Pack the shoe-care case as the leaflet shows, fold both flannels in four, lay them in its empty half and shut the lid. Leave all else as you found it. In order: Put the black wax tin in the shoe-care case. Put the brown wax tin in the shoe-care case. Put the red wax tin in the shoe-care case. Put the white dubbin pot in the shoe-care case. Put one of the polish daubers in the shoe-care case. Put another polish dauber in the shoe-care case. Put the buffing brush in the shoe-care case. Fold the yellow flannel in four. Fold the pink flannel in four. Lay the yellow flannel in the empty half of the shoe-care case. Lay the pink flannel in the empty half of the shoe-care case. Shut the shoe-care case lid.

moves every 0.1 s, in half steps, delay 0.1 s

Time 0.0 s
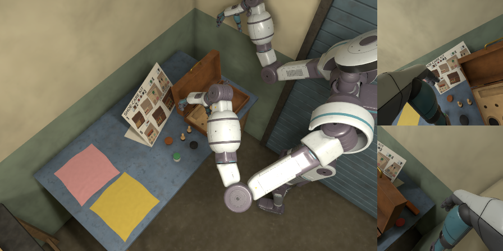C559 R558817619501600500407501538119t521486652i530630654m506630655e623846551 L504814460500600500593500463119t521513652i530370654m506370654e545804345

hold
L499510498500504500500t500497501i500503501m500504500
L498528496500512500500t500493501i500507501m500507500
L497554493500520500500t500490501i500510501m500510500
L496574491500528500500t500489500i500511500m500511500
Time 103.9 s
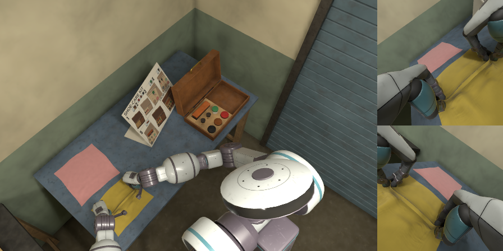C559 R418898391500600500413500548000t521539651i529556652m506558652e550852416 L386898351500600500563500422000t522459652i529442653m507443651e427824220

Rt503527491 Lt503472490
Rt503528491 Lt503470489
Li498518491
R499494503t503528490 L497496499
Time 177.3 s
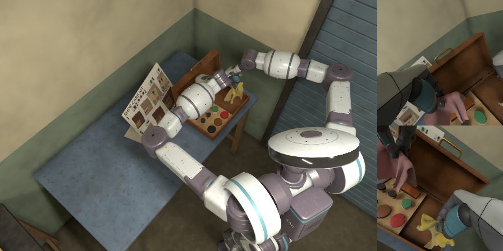C559 R565859535522596481426529561000t522551652i528572655m505566653e673778481 L515839508500600500571499430000t520454654i530436655m507437653e460790401

R521496484495500494500
hold
R500500500
R498500501499500498500
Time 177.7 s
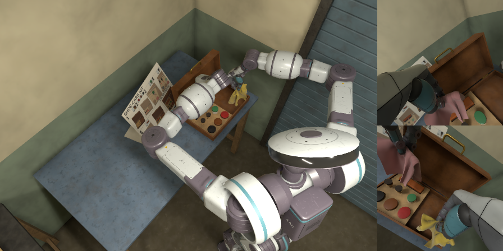C559 R569858532526594479427533560000t522551652i528572655m505566653e676777480 L515838508500600500571500430000t520454654i530436655m507437653e460790402

hold
R500500500
hold
hold
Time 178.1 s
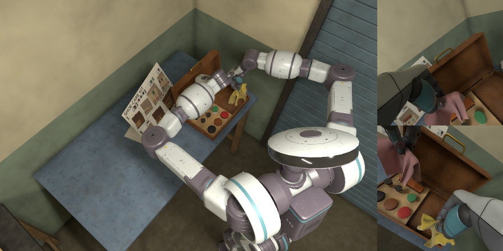C559 R569858532526594478428534560000t522551652i528572655m505566653e675777480 L515838508500600500571500430000t520454654i530436655m507437653e460790402

hold
hold
hold
hold
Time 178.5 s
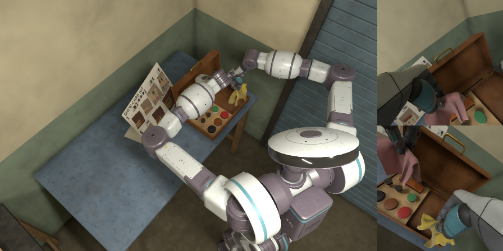C559 R569858532526594478428534560000t522551652i528572655m505566653e675777480 L515838508500600500571500430000t520454654i530436655m507437653e460790402

hold
hold
hold
hold
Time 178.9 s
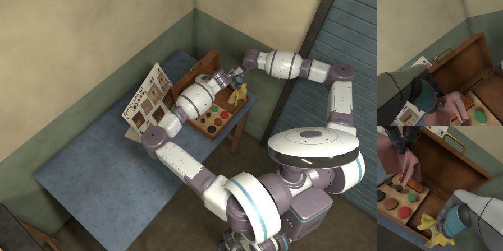C559 R569858532526594478428534560000t522551652i528572655m505566653e675777480 L515838508500600500571500430000t520454654i530436655m507437653e460790402

hold
hold
hold
hold
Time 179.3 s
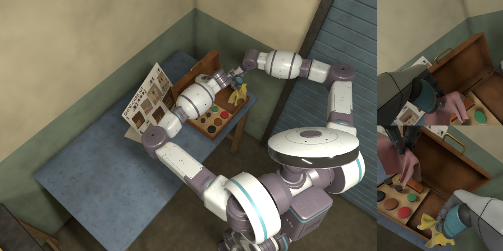C559 R569858532526594478428534560000t522551652i528572655m505566653e675777480 L515838508500600500571500430000t520454654i530436655m507437653e460790402

hold
hold
hold
hold
R518504485
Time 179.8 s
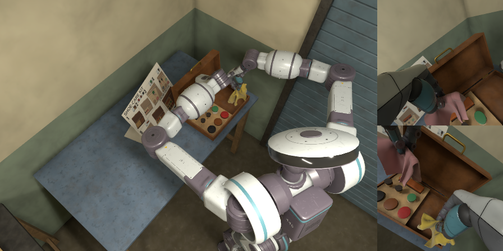C559 R569858532526594478428534560000t522551652i528572655m505566653e675777480 L515838508500600500571500430000t520454654i530436655m507437653e460790402

R533512472
R539524469
R529534478
R510544493e503510497
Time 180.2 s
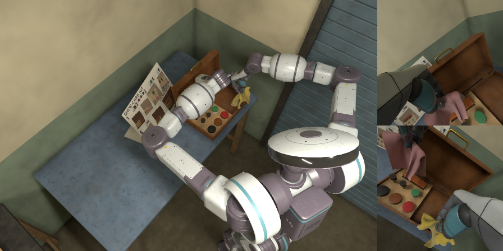C559 R575861527526594479428534560000t522551652i528572655m505566653e681777478 L516838508500600500571500430000t520454654i530436655m507437653e459790402

R488548508e483512506
R472542521501500502500
R464540527
R460534533502500504500
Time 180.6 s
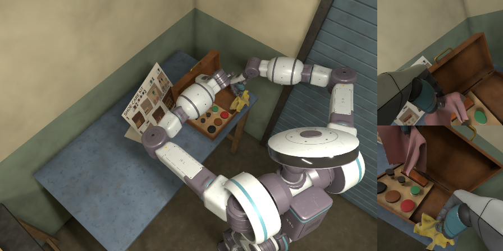C559 R573871529526594478427534560000t522551652i528572655m505566653e679780478 L515839508500600500571499430000t520454654i530436655m507437653e460790402

R460532533503500503500
R460534533503500503500
R458532532504500505500
R458532532504500505500
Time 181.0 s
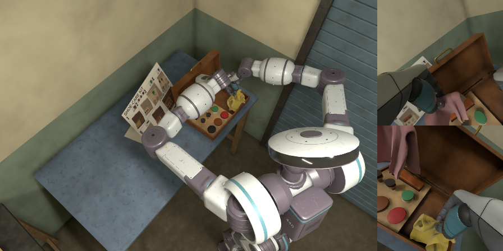C559 R565877535524595479427532560000t522551652i528572655m505566653e669785481 L516838508500600500571500430000t520454654i530436655m507437653e460790402

R460532533e451516507
R458532534503500503500e448516506
R458532534504500505500e450518505
R461534531504500505500
